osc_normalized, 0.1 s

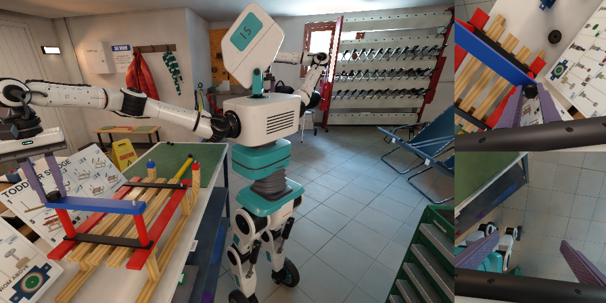R 320 -301 366, 0 0 -100, 0 -100 0, 128. L 38 772 302, 0 0 -100, -2 100 0, 29. Base. Camera -606 665 602, 74 -53 -40, -60 -80 -4

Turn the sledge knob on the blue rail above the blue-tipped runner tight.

[0.000, 0.000, 0.000, 0.000, 0.000, 0.000, -1.00, 0.000, 0.000, 0.000, 0.000, 0.001, -0.313, 0.68, 0.000, 0.000, 0.000]
